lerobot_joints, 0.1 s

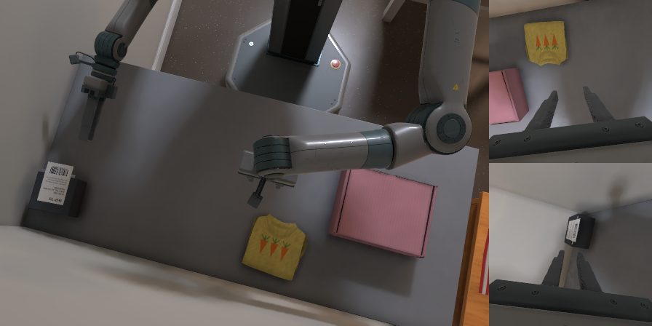R joints -8 24 16 102 37 -26 73, 626 -510 115, 96 -7 -28, -29 -7 -96, 29. L joints 74 15 -80 87 72 -94 -110, 634 10 204, 3 0 -100, 0 -100 0, 60. Torso joints 841. Base. Camera 792 -3 1245, -18 -5 -98, -25 97 0
{"right_j1.pos": -8.3, "right_j2.pos": 24.3, "right_j3.pos": 15.6, "right_j4.pos": 101.6, "right_j5.pos": 37.1, "right_j6.pos": -25.5, "right_j7.pos": 73.2, "right_grip.pos": 23, "left_j1.pos": 74.2, "left_j2.pos": 14.5, "left_j3.pos": -80.1, "left_j4.pos": 86.7, "left_j5.pos": 72.3, "left_j6.pos": -94.2, "left_j7.pos": -109.7, "left_grip.pos": 47, "t1.pos": 840.5, "forward.pos": 0.0, "left.pos": 0.0, "turn_left.pos": 0.0}

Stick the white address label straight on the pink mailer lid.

{"right_j1.pos": -6.3, "right_j2.pos": 26.3, "right_j3.pos": 14.8, "right_j4.pos": 96.0, "right_j5.pos": 40.8, "right_j6.pos": -22.0, "right_j7.pos": 73.1, "right_grip.pos": 23, "left_j1.pos": 74.2, "left_j2.pos": 14.5, "left_j3.pos": -80.1, "left_j4.pos": 86.7, "left_j5.pos": 72.3, "left_j6.pos": -94.2, "left_j7.pos": -109.7, "left_grip.pos": 47, "t1.pos": 840.5, "forward.pos": 0.0, "left.pos": 0.0, "turn_left.pos": 0.0}
